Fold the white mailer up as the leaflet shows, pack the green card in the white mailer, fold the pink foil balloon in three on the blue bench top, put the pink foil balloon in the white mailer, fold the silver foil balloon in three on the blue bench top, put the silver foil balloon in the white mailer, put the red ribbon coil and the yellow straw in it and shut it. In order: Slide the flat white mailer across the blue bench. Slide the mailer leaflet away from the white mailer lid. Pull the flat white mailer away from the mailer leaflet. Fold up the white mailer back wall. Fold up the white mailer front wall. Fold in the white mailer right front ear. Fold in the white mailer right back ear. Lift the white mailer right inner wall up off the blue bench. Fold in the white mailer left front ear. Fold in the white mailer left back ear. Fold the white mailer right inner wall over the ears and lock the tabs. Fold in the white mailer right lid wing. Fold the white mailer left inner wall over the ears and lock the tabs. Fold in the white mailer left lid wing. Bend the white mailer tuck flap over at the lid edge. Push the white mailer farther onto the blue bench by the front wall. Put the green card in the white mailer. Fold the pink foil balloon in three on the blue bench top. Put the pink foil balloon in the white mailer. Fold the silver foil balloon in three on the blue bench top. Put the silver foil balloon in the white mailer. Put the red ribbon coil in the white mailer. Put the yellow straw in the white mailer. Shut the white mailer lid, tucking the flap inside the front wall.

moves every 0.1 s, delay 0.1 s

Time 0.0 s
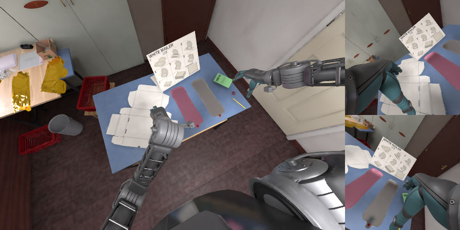C569 R598630342501600501456500590096t515488623i521606624m504606625r487607622e629514266 L496631293501600500543500410096t515512623i521394624m504394625r487393622e465642215 E475569

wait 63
E501500
E517497
E545492
E574486
E590483
E582484
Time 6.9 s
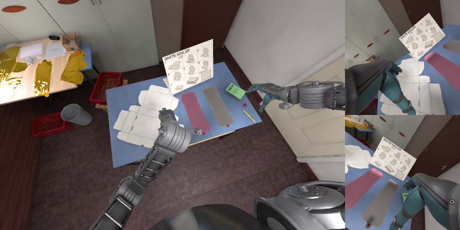C567 R617630321501600500475500597096t515488623i521606624m504606625r487607622e633514241 L507632294501600500525500403096t515512623i521394624m504394625r487393622e461642223 E486567

E555489
hold
hold
hold
hold
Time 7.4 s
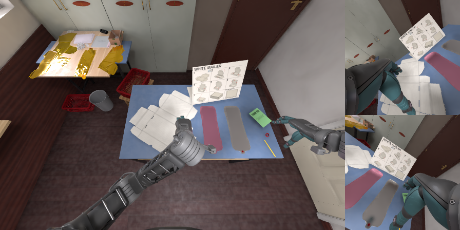C564 R634631291501600500499500600096t515488623i521606624m504606625r487607622e630515209 L521633291501600500501500400096t515512623i521394624m504394625r487393622e460643233 E500564

hold
hold
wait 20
B500504500
B500515500
B500531500
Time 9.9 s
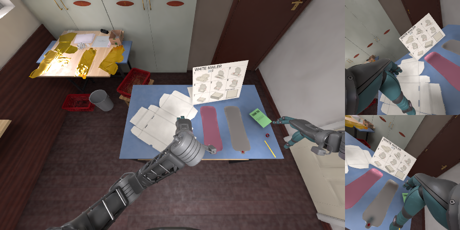C564 R635630291501600500499500600096t515488623i521606624m504606625r487607622e631515209 L521632291501600500501500400096t515512623i521394624m504394625r487393622e460643233 E500564

B500542500
B500544500
B500536499
B500521499
hold
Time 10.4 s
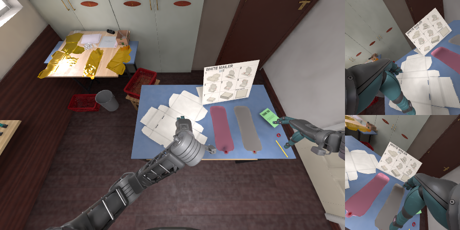C564 R634631291501600500499500600096t515488623i521606624m504606625r487607622e632515209 L521633291500600500501500400096t515512623i521394624m504394625r487393622e461643233 E500564

hold
hold
hold
hold
hold
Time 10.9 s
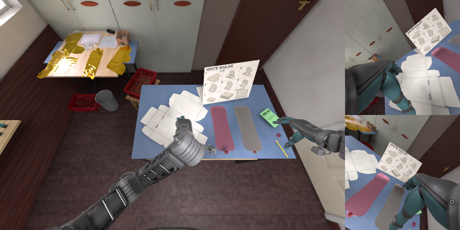C564 R634631291501600500499500600096t515488623i521606624m504606625r487607622e630515209 L521633291501600500501500400096t515512623i521394624m504394625r487393622e460643233 E500564

hold
hold
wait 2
R500504500e500504500 L500504500e500504500
R500512500e500512500 L500512500e500512500
R500519500e500519500 L500519500e500519500
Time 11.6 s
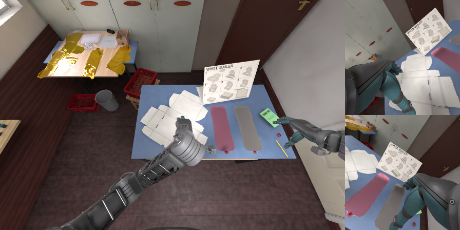C564 R634631291501600500499500600096t515488623i521606624m504606625r487607622e630514209 L521633291501600500501500400096t515512623i521394624m504394625r487393622e460642233 E500564

R500520500e499520500 L500520500e501521501
R500516500e499517500 L500516500e501518501
R500509500e499509500 L500509500e500510500
hold
hold
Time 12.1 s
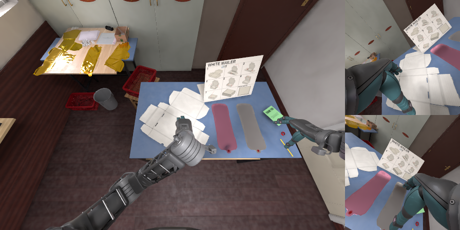C564 R634631291501600500499500600096t515488623i521606624m504606625r487607622e630515209 L521632291501600500501500400096t515512623i521394624m504394625r487393622e460643233 E500564

hold
hold
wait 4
Lt517491502i501493497m500497500
Lt548461497i502480490m500484497r499492498
Lt560431479i504471482m500471491r498479491
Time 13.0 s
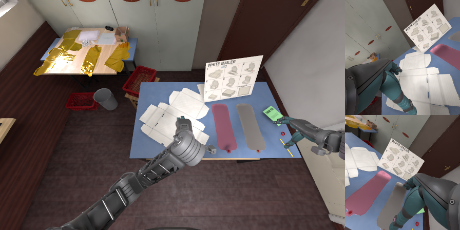C564 R634631291501600500499500600096t515488623i521606624m504606625r487607622e630515209 L521633291501600500501500400096t524508624i521392623m504392625r487393622e460643233 E500564

Lt539411459i505469476m500462481r496474486
Lt500419455m500470481r496473481
Lt482449469i502490489m501484488
Lt480477487m501493493r498489489
Lt489493497
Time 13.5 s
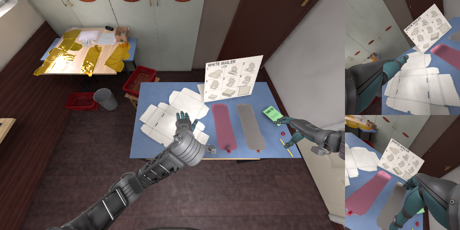C564 R634631291501600500499500600096t515488623i521606624m504606625r487607622e630515209 L521633291501600500501500400032t565402577i526360602m504349605r483359601e460643233 E500564

Lt493496499
Lm500499499r500499499
hold
hold
Rt517509502i501507497m500503500r500501500 Lt500500499
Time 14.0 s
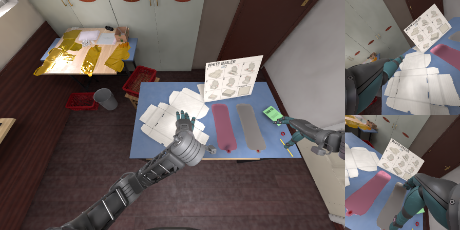C564 R634631291501600500499500600096t515488623i521606624m504606625r487607622e630515209 L521633291501600500501500400028t555396575i526360601m505347602r482355597e460643233 E500564

Rt548539497i502520490m500516497r499508497
Rt560569479i504529482m500529491r498521491
Rt539589459i505531476m500538481r496526486
Rt500581455m500530481r496527481
Rt482551469i502510489m501516488r497517486
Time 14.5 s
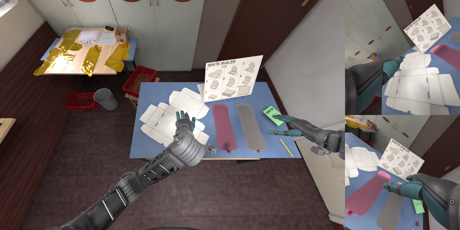C564 R634631291501600500499500600058t580565597i525636605m504641613r485630611e630515209 L521633291501600500501500400028t555396574i526360601m505347602r482355597e460643233 E500564

Rt481524487m501507493r499510491
Rt489507497r499505495 Li500497496
Rt493504500
Rt496503499
hold
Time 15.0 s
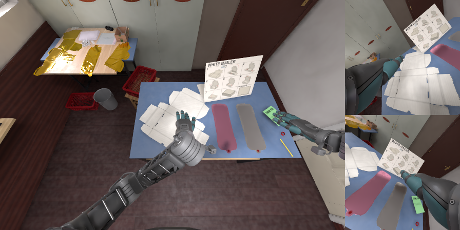C564 R634631291501600500499500600029t557602575i526640601m505653602r482645598e630515209 L521633291501600500501500400028t555396574i526360601m505347602r482355597e460643233 E500564

hold
R500501501t501500500
R499502503501499499500t501500500
R498503505501498499500
R496504508502497499500t501500500
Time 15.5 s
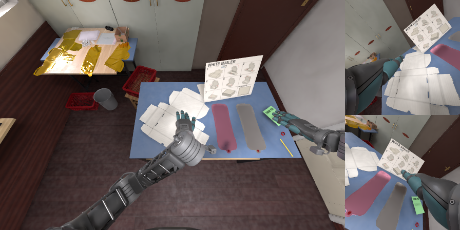C564 R634631292502600501498499600028t557604574i526640601m505653602r482645597e631516209 L521633291501600500501500400028t555396574i526360601m505347602r482355597e460643233 E500564

R495505511503497498500t499500500
R494507513503496497500
R494508515504495497500t497501500i500503496
R493508518505495497500t499501500e515523500
R491508520505495496500e516527500
